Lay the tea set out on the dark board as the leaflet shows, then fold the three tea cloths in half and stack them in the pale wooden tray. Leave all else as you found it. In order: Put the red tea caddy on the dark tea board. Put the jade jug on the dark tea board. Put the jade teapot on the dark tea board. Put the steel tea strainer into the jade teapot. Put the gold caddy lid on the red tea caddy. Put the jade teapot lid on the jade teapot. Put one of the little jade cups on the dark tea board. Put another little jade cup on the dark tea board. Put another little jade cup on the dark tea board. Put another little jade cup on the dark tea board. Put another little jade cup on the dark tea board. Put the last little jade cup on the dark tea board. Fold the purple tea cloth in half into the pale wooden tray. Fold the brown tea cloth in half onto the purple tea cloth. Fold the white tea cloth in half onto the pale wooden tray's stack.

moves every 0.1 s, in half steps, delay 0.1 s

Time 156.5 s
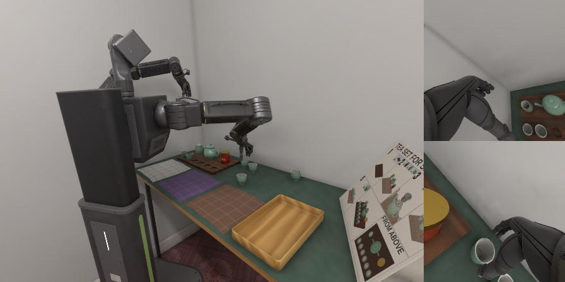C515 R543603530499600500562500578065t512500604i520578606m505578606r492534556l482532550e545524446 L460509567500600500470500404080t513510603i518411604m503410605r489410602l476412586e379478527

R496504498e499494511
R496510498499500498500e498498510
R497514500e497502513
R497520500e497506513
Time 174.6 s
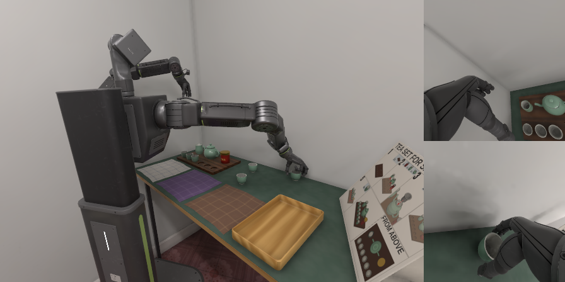C515 R600611481500600500599500485062t513502604i520576605m505576605r491534555l482533550e545527427 L460509567500600500470500404080t513510603i518411604m503410605r489410602l476412586e378478528

Rt500505500i500495500m500495500
Rt500505500i500495500m500495500
Rt500504500i500495500m500495500
Rt500504500i500495500m500495500
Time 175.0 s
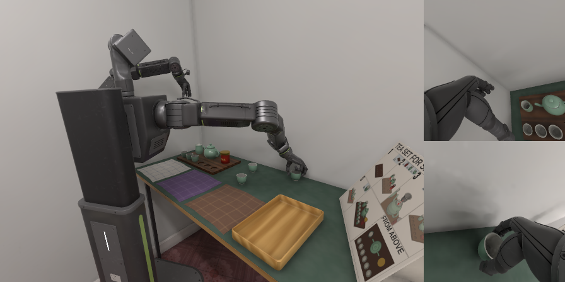C515 R600611481500600500599500485048t513509605i520569605m505569605r491534555l482533550e545527427 L460509567500600500470500404080t513510603i518411604m503410605r489410602l476412586e378478528

Rt500504500i500495500m500495500
Rt500504500i500495500m500495500
Rt500499500i500495500m500500499
Rt500504500i500499500m500499500
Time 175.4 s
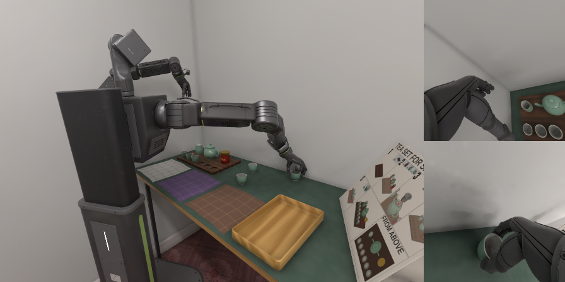C515 R600611481500600500599500485042t513510605i520565605m505565606r491534555l482533550e545527427 L460509567500600500470500404080t513510603i518411604m503410605r489410602l476412586e378478528

Rt501509499i499498499m500497499r500500499l500500498
Rt501513498i499497499m500495499r500500497l501500498
Rt501511499i499495499
Ri500494500m500493499l501501498
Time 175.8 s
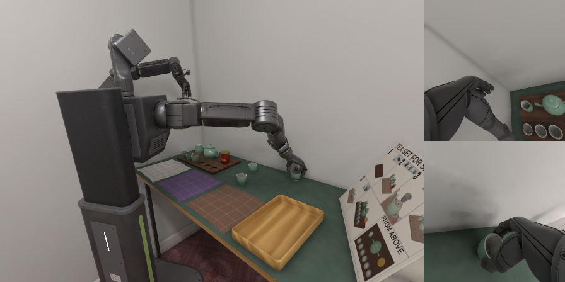C515 R600611481500600500599500485041t513512604i520565605m505566605r491534553l482533548e545527427 L460509567500600500470500404080t513510603i518411604m503410605r489410602l476412586e378478528

Rt500510499r500500498
Rr500500498l500500498
Rt500509499m500495499r500500498l500500498
Rt500508499i499496499m500496499r500500498
R496490498r500501498l500501498
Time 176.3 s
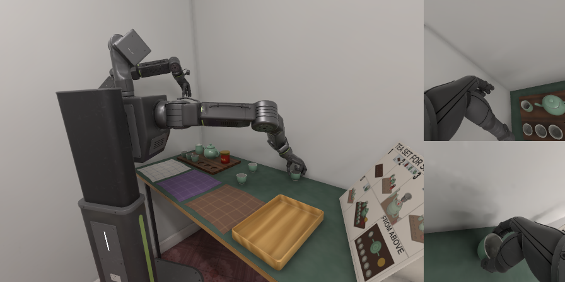C515 R600611481500600500599500485040t513512604i520564606m505565605r491534551l482533546e545527427 L460509567500600500470500404080t513510603i518411604m503410605r489410602l476412586e378478528

R496478498
R495458497
R495438497
R483430498500496500500
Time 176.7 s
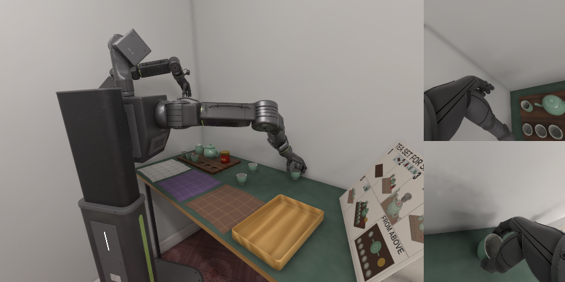C515 R599608481501600500599499485041t512511604i520564605m505565605r492535549l482534544e545526425 L460509567500600500470500404080t513510603i518411604m503410605r489410602l476412586e378478528

R464434504500490500500
R438450510500482500500t501510499m500495499r500501499l500501499
R413470518500474500500t501511499
R394486523498466501500t501512499i499495500m500494499r500501499
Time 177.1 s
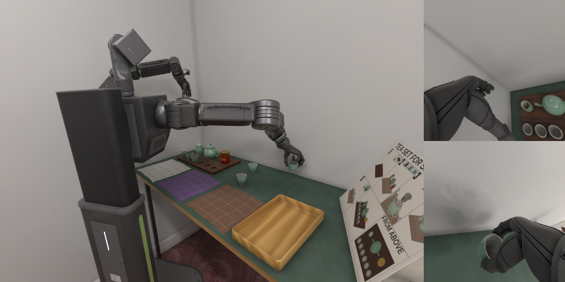C515 R593597482501600500600499491041t513511604i520564605m505565605r492535548l482535544e544524417 L460509567500600500470500404080t513510603i518411604m503410605r489410602l476412586e378478528

R382496527498462501500r500501499
R378498528500462503500
R375500528501460502500m500494498
R375500528501460502500
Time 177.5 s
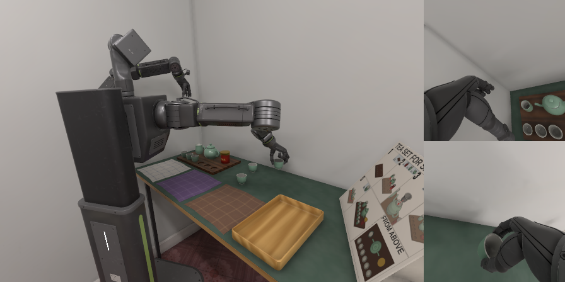C515 R574596487501600500599499512040t513512605i520565606m505565606r492536547l482535543e543524413 L460509567500600500470500404080t513510603i518411604m503410605r489410602l476412586e378478528

R375500528501460502500
R380500527500460503500
R387500526500460503500
R394500526498460501500
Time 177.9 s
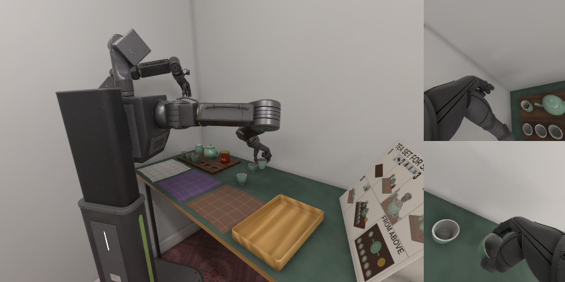C515 R557596492501600500595499532040t513512605i520565606m505565605r492536547l482535543e543524414 L460509567500600500470500404080t513510603i518411604m503410605r489410602l476412586e379478528

R400500526500460500500
R396500529500462500500
R393500534501468502500t500510499i500495499m500495499e510504556
R385502541500472503500t500509499i500496499e513502578
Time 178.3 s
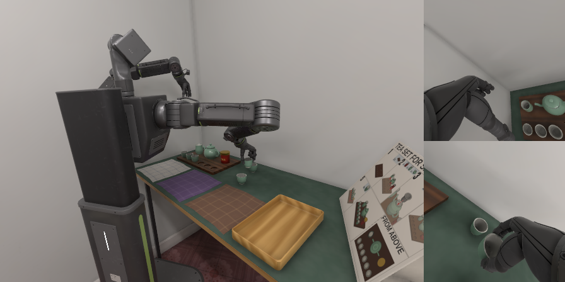C515 R540596497501600500585499552040t513512605i520565606m505565605r492536547l482535543e544525417 L460509567500600500470500404080t513510603i518411604m503410605r489410602l476412586e379478528

R384502545500474503500t500508499e508500597
R385502549500474500500
R387500552500472500500t501510499
R388500556500470500500t501511499i500496500
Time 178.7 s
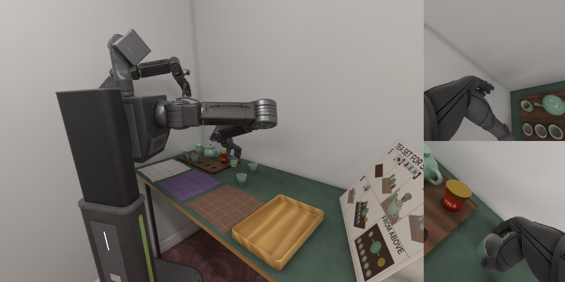C515 R521597505500600500576500565041t512511605i520564605m505565605r492536547l482535543e545525432 L460509567500600500471500404080t513510603i518411604m503410605r489410602l476412586e379478528

R392502561500470500500t501512499i499495500m500494499
R394504567500474500500e470504626
R399504573501480502500i499495499e458502628
R402502579501484502500e450486630
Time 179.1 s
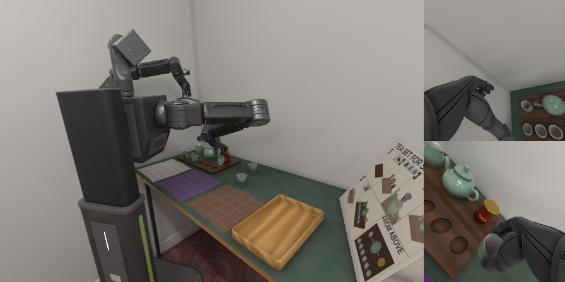C515 R504597515501600500564500577040t513512605i520565606m505565605r492536547l482535543e543527452 L460509567500600500471500404080t513510603i518411604m503410605r489410602l476412586e379478527

R406504584501486502500e438468632
R410504585500486500500e430470623
R414502587500486500500e425480609
R419504581500488500500e423482595
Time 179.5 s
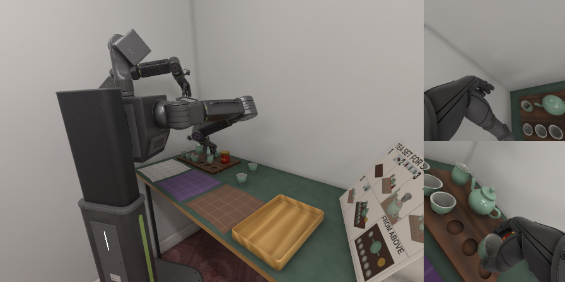C515 R488599530500600500557500582040t513512605i520564605m505565605r492536547l482535543e534523475 L460509567500600500471500404080t513510603i518411604m503410605r489410602l476412586e379478527

R428512570501490502500e430490579
R446520550
R469528528
R488526510
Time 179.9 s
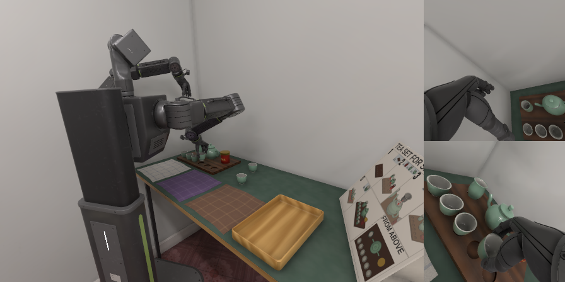C515 R476601542500600499552500585040t513512605i520564605m505565605r492536547l482535543e522521489 L459509567500600500470500404080t513510603i518411604m503410605r489410602l476412586e379478527

hold
Rt500508499i500497500m500496499
hold
R499500498
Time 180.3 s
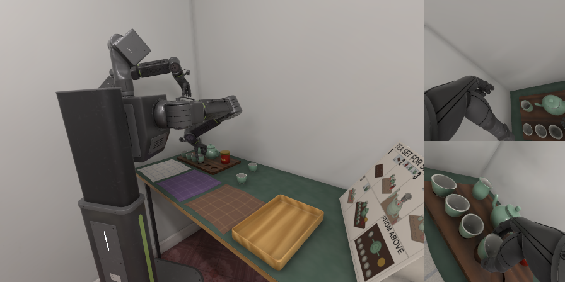C515 R475604544500600500552500586041t513512605i520565605m505565605r492536547l482535543e521524490 L460509567500600500470500404080t513510603i518411604m503410605r489410602l476412586e379478527

Rr500499501
R499500498
R500504497500498500500
R500508497
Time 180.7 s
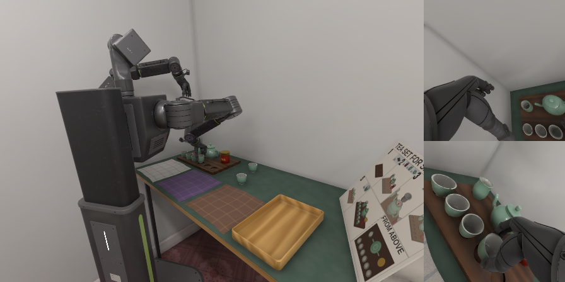C515 R475604544500600500552500586041t513512605i520565606m505565605r492535548l482535543e521524490 L459509567500600500470500404080t513510603i518411604m503410605r489410602l476412586e379478527

R500510497
R500512497
R500510497
R499508498
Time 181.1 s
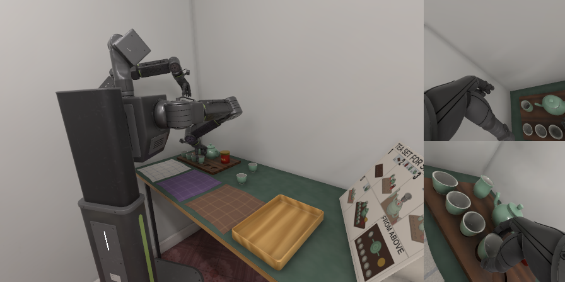C515 R475606544500600500551500586041t513512605i520565606m505565605r492535548l482535543e521525490 L459509567500600500470500404080t513510603i518411604m503410605r489410602l476412586e379478527

R499504498502500499500
R499504498
R500504500
R500504500
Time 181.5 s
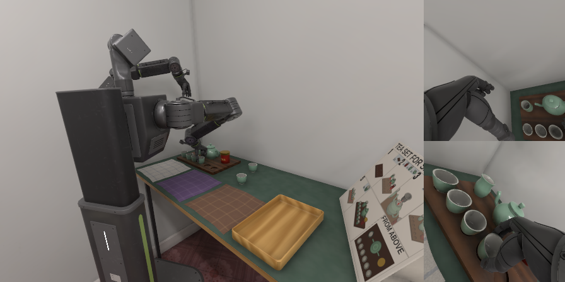C515 R475608544500600500551500586041t513512605i520565606m505565605r492535548l482535543e521526490 L459509567500600500470500404080t513510603i518411604m503410605r489410602l476412586e379478527

R499504498
R499504498
R499504498
R499506498
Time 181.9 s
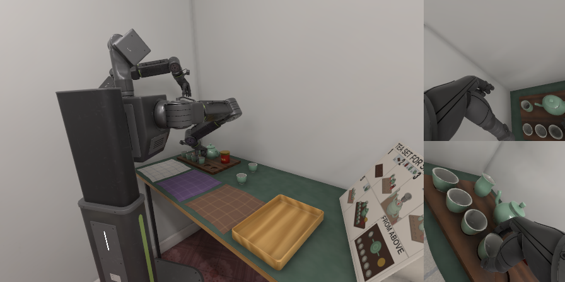C515 R475608544500600500551499586041t512512605i520565606m505565605r492535548l482535543e520527491 L459509567500600500470500404080t513510603i518411604m503410605r489410602l476412586e379478527

R499506498t501508499i499495499m500494499
R499498498t501510499r500501499
hold
hold
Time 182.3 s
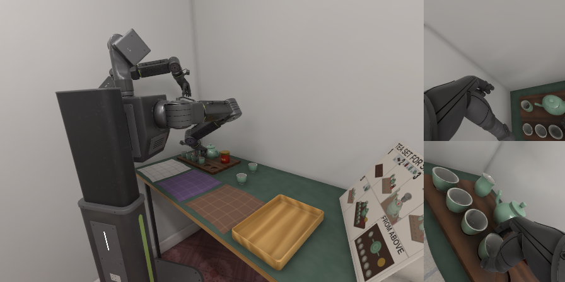C515 R475609544500600500551499586040t513512604i520564605m505565605r492536548l482535543e520527491 L459509567500600500470500404080t513510603i518411604m503410605r489410602l476412586e379478527

hold
hold
hold
Rt500506500i500498500m500497500
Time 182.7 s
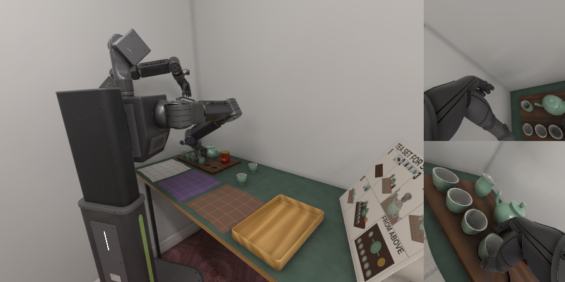C515 R475609544500600500551500586040t513512604i520564605m505565605r492536547l482535543e520527491 L459509567500600500470500404080t513510603i518411604m503410605r489410602l476412586e379478527

Rt500501500i500499500m500499500
Rt500499500i500501500m500501500
Rt500499500i500502500m500502500
Rt500498500i500503500m500502500
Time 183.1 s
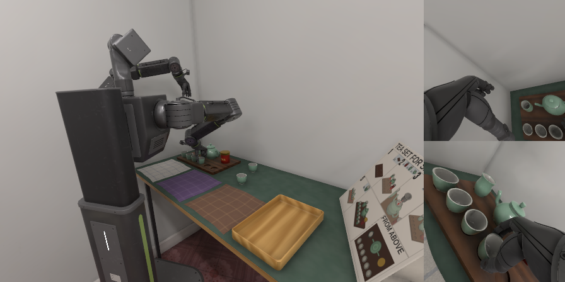C515 R475608544500600500551500586043t513510605i520566605m505566606r492536547l482535543e520527491 L459509567500600500470500404080t513510603i518411604m503410605r489410602l476412586e379478527

Rt500497500i500503500m500503500
Rt500493500i500508500m500508500r500500501l500500501
Rt500492500i500510500m500510500r500498505l500498504
Rr500499504l500499503
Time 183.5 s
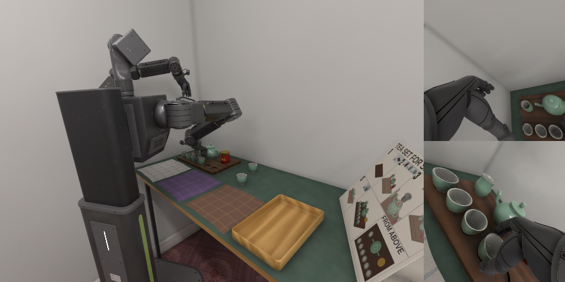C515 R475608544500600500551500586054t513505605i520571605m505572606r492536548l482535544e520527491 L459509567500600500470500404080t513510603i518411604m503410605r489410602l476412586e379478527

Rr500497504l501499504
Rr500498503l501499503
Rr500499503
hold
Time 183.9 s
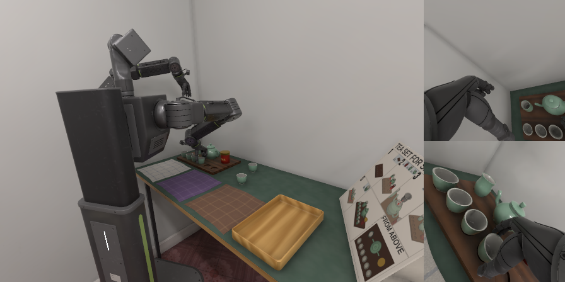C515 R475608544500600500551500586064t512501605i520577605m505577606r492533554l482533549e520527491 L459509567500600500470500404080t513510603i518411604m503410605r489410602l476412586e379478527

Rl500500501
Rr500501501l500500501
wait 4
R500500497
hold
hold
hold
R499486498t500499500i500501500m500501500
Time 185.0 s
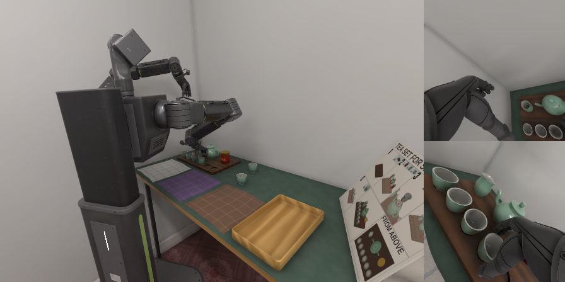C515 R476609544500600500551500586064t512501605i520577605m505577606r492534555l482533550e521527490 L459509567500600500470500404080t513510603i518411604m503410605r489410602l476412586e379478527

R499472498
R502450496
R507436489
R529442466500502500500e534460466 Le504502502
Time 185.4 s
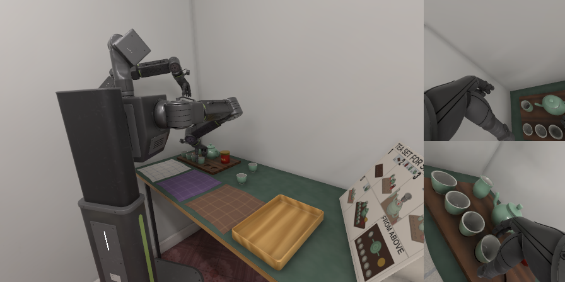C515 R476605544500600501551499586066t512500605i520578605m505578606r492534555l482533550e521525490 L459509567500600500470500404080t513510603i518411604m503410605r489410602l476412586e379478527

R554458442500504500500
R572478424498508501500
R580490415497508500500
R583494413497508500500e566494401
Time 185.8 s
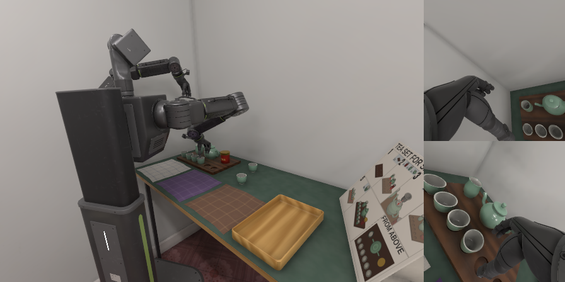C515 R483597536500600501553499585066t512500605i520578605m505578606r492534555l482533550e529519481 L459509567500600500470500404080t513510603i518411604m503410605r489410602l476412586e378478528

R585496411497508500500e561496392
R589498416500510500500e558498382
R594498425500510500500
R601500437499510498500e542514369
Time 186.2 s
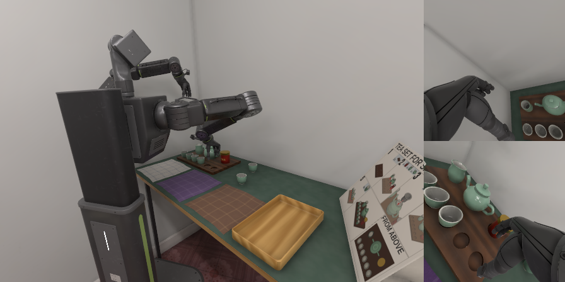C515 R499596520500600500557500582066t512500605i520578605m505578606r492534555l482533550e542519457 L460509567500600500470500404080t513510603i518411604m503410605r489410602l476412586e379478527

R607500450497510500500e531522368
R612500466499512498500e518524378
R617500481499512498500
R619502493499514498500
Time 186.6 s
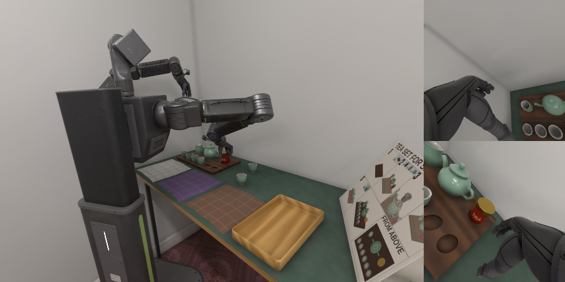C515 R517596512499600500562501579066t512500605i520578605m505578606r492534555l482533550e546522436 L460509567500600500470500404080t513510603i518411604m503410605r489410602l476412586e379478527

R621502501500514500500
R620502504502512499500
R617502507502512499500
R605506504502512499500
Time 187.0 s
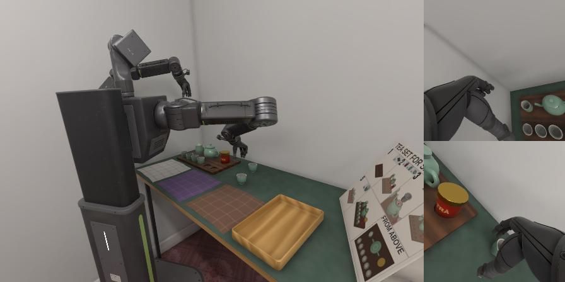C515 R538597512499600499568501574066t512500605i520578605m505578606r492534555l482533550e545524428 L460509567500600500470500404080t513510603i518411604m503410605r489410602l476412586e379478527

R586512504502510499500
R557520502
R527526501
R507522499
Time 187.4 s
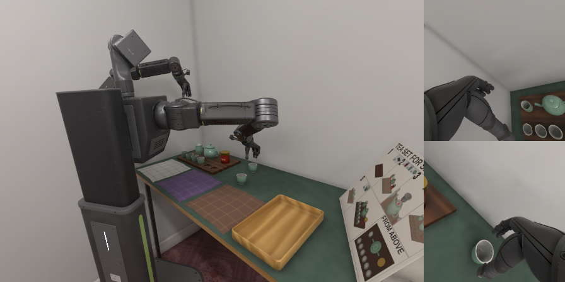C515 R551599512499600500571501570066t512500605i520578605m505578606r492534555l482533550e545524427 L460509567500600500470500404080t513510603i518411604m503410605r489410602l476412586e379478527

hold
R499502498
hold
hold
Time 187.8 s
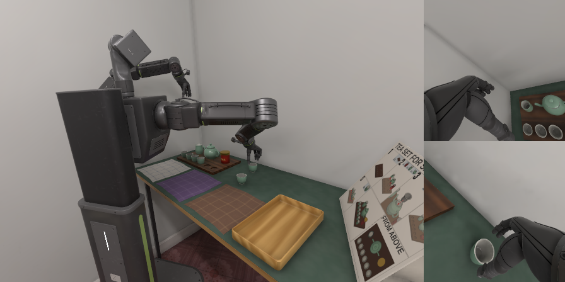C515 R552602512500600500571500570066t512500605i520578605m505578606r492534555l482533550e545524428 L460509567500600500470500404080t513510603i518411604m503410605r489410602l476412586e379478527

R499502498
R497504500
R497510500
R496516498
R496522498
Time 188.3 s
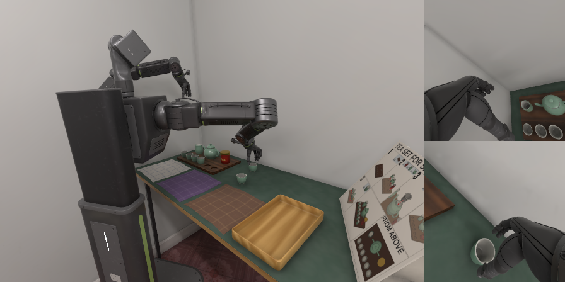C515 R552604512500600500571500570066t512500605i520578605m505578606r492534555l482533550e545524429 L460509567500600500470500404080t513510603i518411604m503410605r489410602l476412586e379478527

R496526498499500498500
R497526497
R499524498
R497518500
